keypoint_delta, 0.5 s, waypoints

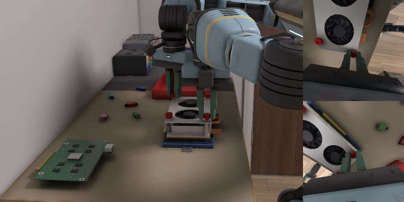R 53 324 1073, -1 100 0, -75 -1 66, 16. L 121 325 890, 1 100 -1, 98 -1 -19, 16. Base. Camera 409, -1 31 95, 100 4 0

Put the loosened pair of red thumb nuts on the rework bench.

R509479533479501495521501504 L451479503486501487513501512 B500500500
